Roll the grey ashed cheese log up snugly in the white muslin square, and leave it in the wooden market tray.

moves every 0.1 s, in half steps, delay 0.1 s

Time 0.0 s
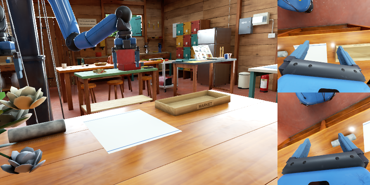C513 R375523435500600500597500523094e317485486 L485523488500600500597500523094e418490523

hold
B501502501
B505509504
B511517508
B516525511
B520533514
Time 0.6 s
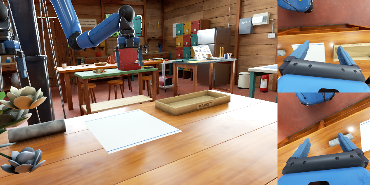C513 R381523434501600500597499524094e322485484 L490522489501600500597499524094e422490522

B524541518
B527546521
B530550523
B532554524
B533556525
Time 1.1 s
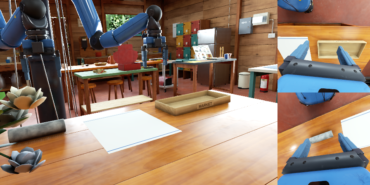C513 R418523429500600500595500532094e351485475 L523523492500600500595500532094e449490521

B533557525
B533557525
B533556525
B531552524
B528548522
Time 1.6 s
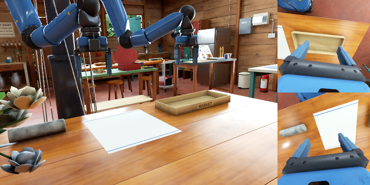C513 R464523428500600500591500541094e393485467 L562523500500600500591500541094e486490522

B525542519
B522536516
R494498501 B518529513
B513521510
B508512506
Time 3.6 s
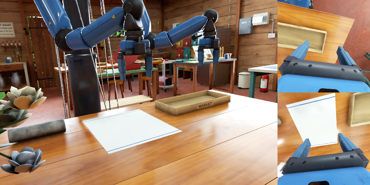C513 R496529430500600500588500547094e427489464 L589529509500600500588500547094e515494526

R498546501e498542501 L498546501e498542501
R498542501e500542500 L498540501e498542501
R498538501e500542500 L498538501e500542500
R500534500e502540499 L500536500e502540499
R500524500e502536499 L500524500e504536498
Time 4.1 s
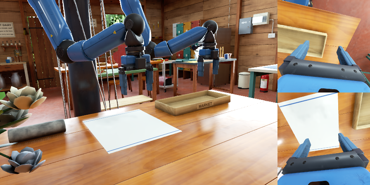C513 R496541430500600500588500547094e427501464 L589541509500600500588500547094e515505526

hold
L500500500
hold
hold
hold
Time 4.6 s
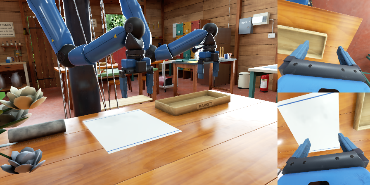C513 R496543429500600500588500547094e427506464 L589543509500600500588500547094e515510525

R486504497500492500500 L485502491499508494500
R466506493500482500500 L466504482498520490493
R442506486499470498500 L444504472499530492500
R425508483498462496500 L426504465499538494488
R415510480497456497500 L414506459500544496500
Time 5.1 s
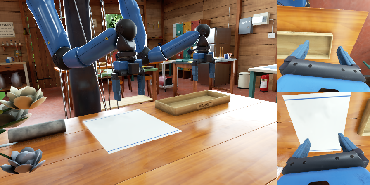C513 R487544427501600500579499562094e422508465 L580544504506600499595495531086e507512526

R412512479497452499500 L412508458500546500495
R412512479498452501500 L412508458501548502500
R412512479498454501500 L412508458501548502495
R411512480499454503500 L412510458502546504500
R411512480498452505500 L411508456502546504495
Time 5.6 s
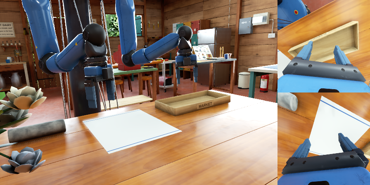C513 R463548422503600499544500590094e404513471 L556546492506600497599494486072e489514531

R410512478500452504500 L409508457502546504500
R410512478502452504500 L409508457502546504495
R411510480501452502500 L412508458502548504500
R411510480499452503500 L412508458503548503495
R412512479499454503500 L412508458503546503500
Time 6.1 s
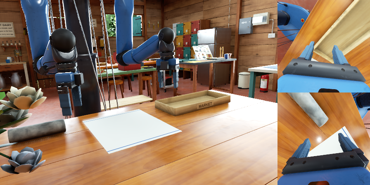C513 R438551416501600500499500600094e394514479 L531548481502600498583497444057e480514539

R412512479499454503500 L412508458502546505495
R417512480499456503500 L416508458502544504500
R424510481499460503500 L421508460501540502500
R441508484498468501500 L439506470501532502500
R460504489500478500500 L460504478499522503500
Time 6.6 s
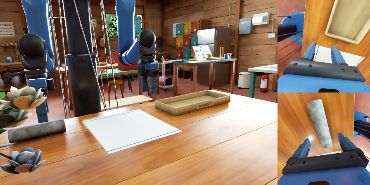C513 R415554411501600500459500591094e391514485 L508551470501600500553500415052e483514543

R480502494 L480502489499510503500
R495500498499498503500 L494500496499502503497
L499500498500500500497
L502500499500500500497
hold
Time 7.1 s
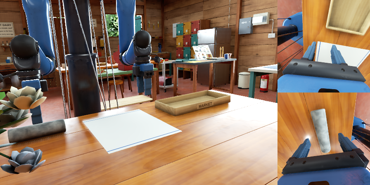C513 R411554410500600500453500588094e391514485 L504551468500600500547500412049e485514542

hold
hold
R502514499500500500494
R503530497500500500485
R501542497
R501548497500500500480
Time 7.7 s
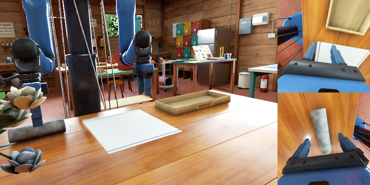C513 R412557410500600500453500588094e391514485 L504551468500600500547500412049e485514542

R502542499
R502530499
R502516499
hold
hold
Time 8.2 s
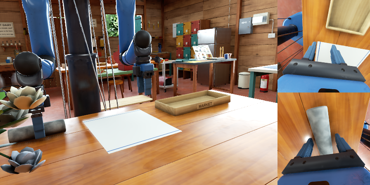C513 R412567409500600500453500588074e391514486 L504551468500600500547500412049e485514542

R500500500499500498460
R500500500499500498460
R500498500500500500460
R500498500500500500460
R499500498500500500460
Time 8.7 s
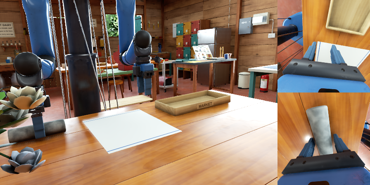C513 R412567409500600500453500588057e391514486 L504551468500600500547500412049e485514542

R499500498500500500490
R500498500500500500490
R507484501500500500490
R519470503
R537466506
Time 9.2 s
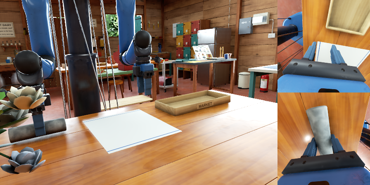C513 R413565409500600500453500588047e391514486 L504551468500600500547500412049e485514542

R558470507
R577484512
R591496513
R593500514
R595500513
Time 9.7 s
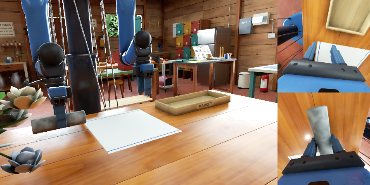C513 R433561412500600500453500588047e392514481 L504551468500600500547500412049e485514542

R596500515
R596500515
R596500515
R596500515
R595500513
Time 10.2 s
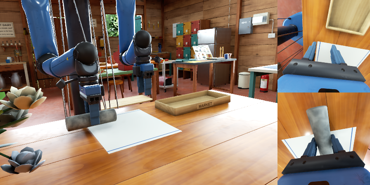C513 R459562416500600500453500588047e401514472 L504551468500600500547500412049e485514542

R595500513
R591498513
R584498511
R565498509
R542498506
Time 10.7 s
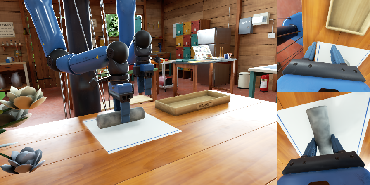C513 R484562420500600500453500588047e416510465 L504551468500600500547500412049e485514542

R520498502 L498498501
R505498502
hold
hold
R499506498
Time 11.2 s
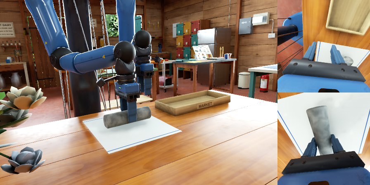C513 R488562420501600500453500588047e420508463 L504551468500600500547500412049e485514542

R499518498501500502518
R500520500
R500516500
R498508501
R498502501
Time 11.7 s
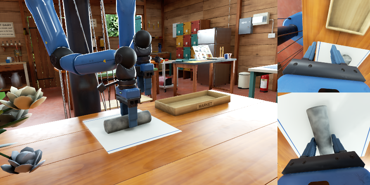C513 R488567420500600501453499588059e421508463 L504551468500600500547500412049e485514542

hold
hold
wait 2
R495480498 L495506498
R487458495 L491512495500500500497
R475440493 L486518493
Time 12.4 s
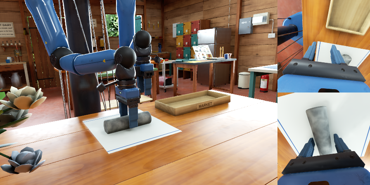C513 R487565420500600500453499588065e420508463 L504551468500600500547500412049e485514542

R462436497498500501493 L483524490
R437464515 L483530490
R415498535500500500487 L483534490500500500497
R405512543 L486536493
R404516546500500500491 L489536496
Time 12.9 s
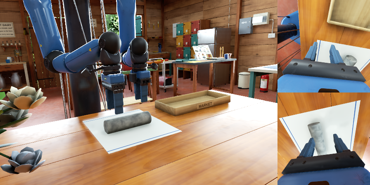C513 R473555422500600499453501588055e409512469 L499559465500600501547501412043e486514543

R404518546 L495532498
R408520544501500502496 L498528501
R426532536 L500522500
R448544525 L500516500
R471544513 L502512499
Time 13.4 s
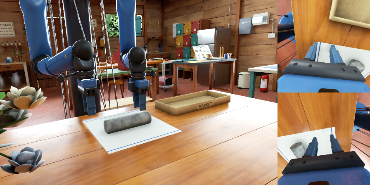C513 R449560434500600500453501588042e388514485 L498568465500600501547501412043e486514543

R491540504 L500512500
R500532500 L500510500
R500524500 L500510500
R500512500
L500510500500500500500
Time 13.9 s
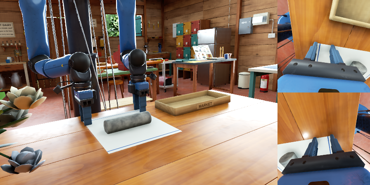C513 R445570436500600500453500588043e384514488 L498570465500600500547500412043e486514543

hold
hold
R502510495500500500490 L504510494500500500490
R507510490500500500490 L506510489500500500490
R509510485498500501490 L509510485500500500490
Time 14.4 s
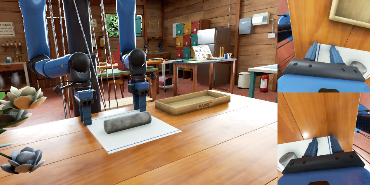C513 R445570436500600500453500588043e385514488 L498570464500600500547500412043e486514543

R508510483498500501490 L509510485
R508510483500500500490 L509510485500500500490
R506510484500500500490 L509510485500500500490
R505510487498500501490 L508510488500500500490
R503510492498500501490
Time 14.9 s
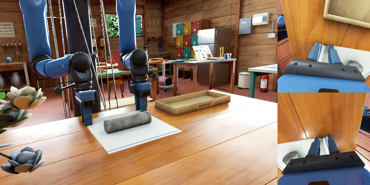C513 R447570433500600500452500588023e387514486 L500570461500600500547500412033e486514539

R502510495500500500490 L503510497
R502510495500500500490 L502510499500500500490
L502510499500500500490
R501510497500500500493 L502510499502500499490
R501510497500500500493 L502510499502500499490
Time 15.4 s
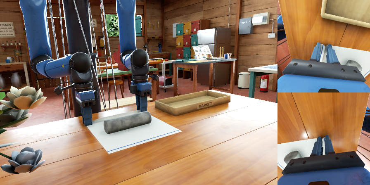C513 R447570432500600500452501588013e388514485 L500570460500600499547500412019e486514539

R501510497499500503493 L502510499500500500493
L502510499500500500493
R499510498500500500495 L502510499500500500493
L500510500500500500495
hold
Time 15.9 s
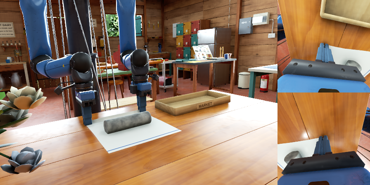C513 R447570432500600499452501588004e388514485 L500570460500600499547499412004e486514539

hold
hold
hold
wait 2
R503494492 L506494493
R508476483 L511476484
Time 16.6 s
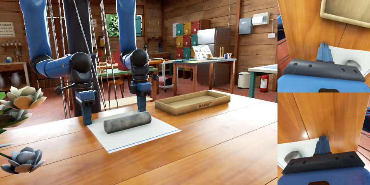C513 R447570432501600499452501588002e388514485 L500570460500600499547499412002e486514539

R514454472 L515456474
R517444469 L517444469
R521444463 L521444463
R526448454 L524450455
R531458445 L529458446
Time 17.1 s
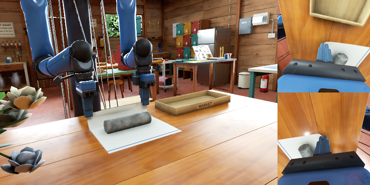C513 R451558424500600499452501588002e394514479 L504558453500600499547499412002e488514530

R533470440 L535470439
R535486435 L537486434
R537502434 L535502435
R532516438 L533516440
R529526446 L530526448
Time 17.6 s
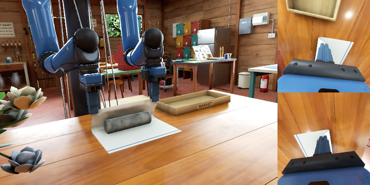C513 R460552407500600500452500588002e407512465 L513552436500600500547500412002e493512511

R521536463 L519536463
R511540480500500500520 L510542478500500500520
R503538492 L505538491
R500532500 L500530500
R499520503 L499518503
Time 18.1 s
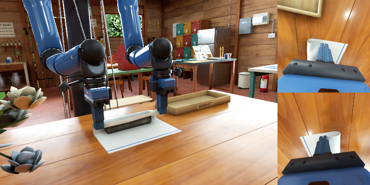C513 R465561398500600500452500588002e413509458 L518562427499600501547501412002e496509503

hold
hold
hold
hold
hold
hold
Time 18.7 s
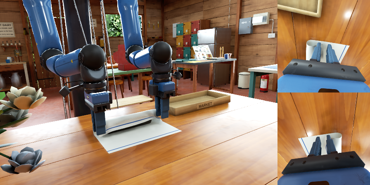C513 R465564398500600500452500588022e412509458 L518564427500600500547500412022e496510503

hold
R500496500500500500503 L500498500500500500503
R497480497 L503490501500500500503
R496462495497500499510 L504478500500500500505
R500444496495502498500 L507466501
R506438499491502495515 L510458502500500500505
R517450504474500485500 L513458501
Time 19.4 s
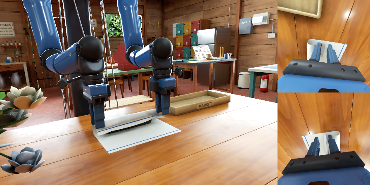C513 R465556398501600498453502588032e412509458 L519559427500600500547500412025e496509503

R527468506455500476514 L517464499500500500517
R533476512446500471500 L516474497496498502500
R537478514443500470514 L516482497492498506514
R540480517445500469500 L516488497489500509500
R543482518444500468508 L517490495490500511514
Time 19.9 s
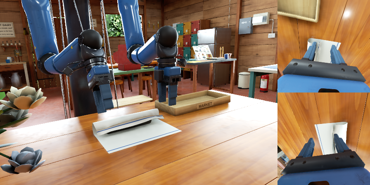C513 R472546399521589459458546578073e401514474 L524551427498600497548498412055e498509502

R544486520443500468500 L521492493490500511500
R545488524443500470508 L523494492490500511514
R546492526448500470500 L522496495489498509500
R544494526451498473505 L520494496491498508511
R537494525457498477500 L520494496491500508500
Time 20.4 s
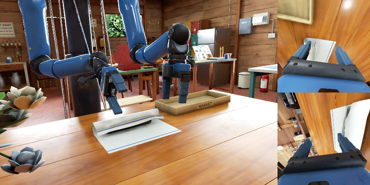C513 R484542405540548422478588542089e387514483 L529549425487598486549494413083e502509503

R532494523463498479500 L519494494491500508500
R522496516474498485500 L513496494493500505500
R510498507 L505498498
R502498499497500497500
hold
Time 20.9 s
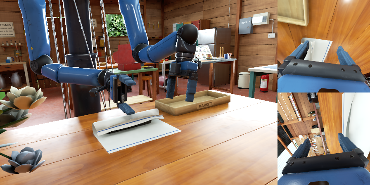C513 R492541410546517413492598515094e389514482 L533548424482596480549491413094e504508503

R498498501500500500500
hold
hold
R500506500
R499516503
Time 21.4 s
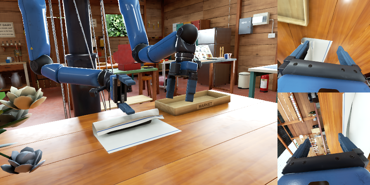C513 R491541410547517413493599515094e389514482 L533548424482596480549491413094e504508503

R499520503
R499516503
R504508494
R510506483
R517506469498500501500
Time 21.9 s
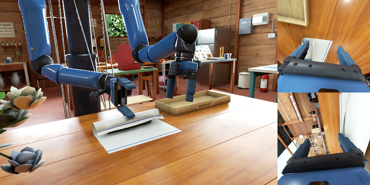C513 R492544410547516413493599515093e390514482 L533548424482596480549491413094e504508503

R522508455497500499500
R525510448497500497500
R527508447497500497500
R527508447497500499500
R527506447495500498500
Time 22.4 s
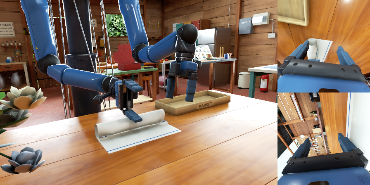C513 R498544398547513413494599512093e399514478 L533548424482596480549491413094e504508503

R527506447494500496500
R529506446495500498500
R524508450495500498500
R518508462
R507498482
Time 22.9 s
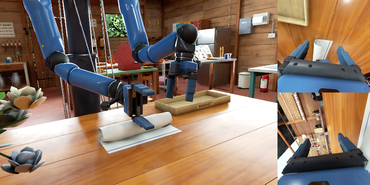C513 R506544384547509412496600507092e412512471 L533548424482596480549491413094e504508503

R495482504
R479476533500500500500
R464482562503500501500
R462492569503500503500
R471496554503500501500
